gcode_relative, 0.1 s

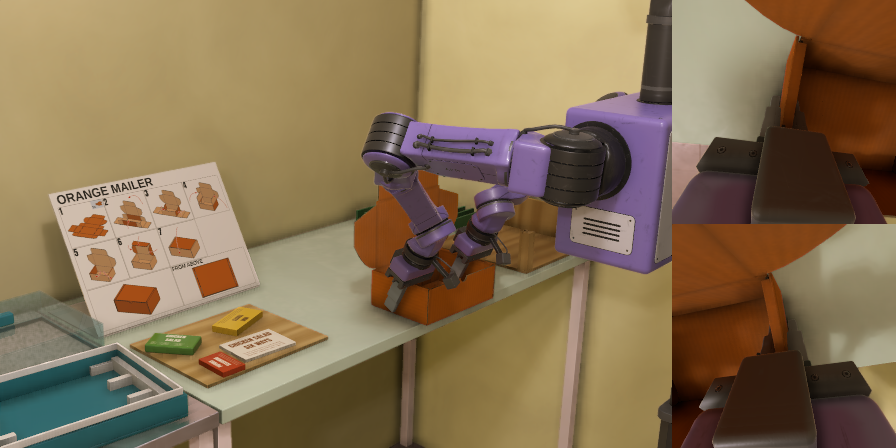R 535 -148 844, 43 -2 -90, -5 -100 0, 13. L 535 73 845, 44 -2 -90, -5 -100 0, 13. Base. Camera -596 1466 1554, 65 -70 -29, -73 -69 1

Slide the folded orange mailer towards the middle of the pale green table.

T1 G91 G1 X4.0 Y0.2 Z0.6 A0.0 B0.0 C0.3 S7.5
T2 G91 G1 X2.8 Y-0.1 Z0.6 A-0.1 B0.0 C0.3 S8.6
